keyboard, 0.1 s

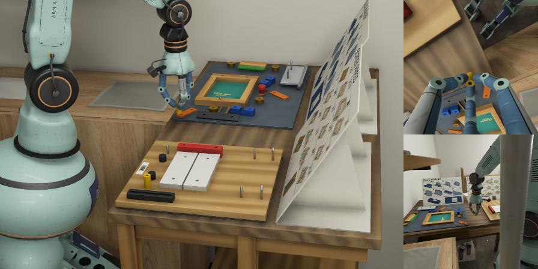R -82 683 1662, 0 100 1, -32 -1 95, 10, tips 0 -14 146, 11 6 146, -11 6 146. Base. Camera 766, -1 42 91, 100 3 0

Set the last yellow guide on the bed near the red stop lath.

> a3 s27 q1 x10
